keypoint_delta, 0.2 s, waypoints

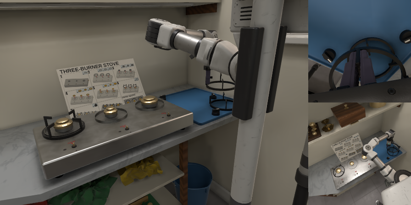R 267 302 1090, 0 100 0, 22 0 98, 5. Base. Camera 1269, -2 35 94, 100 6 0

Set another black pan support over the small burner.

R450479479503500504501500494 B500500500
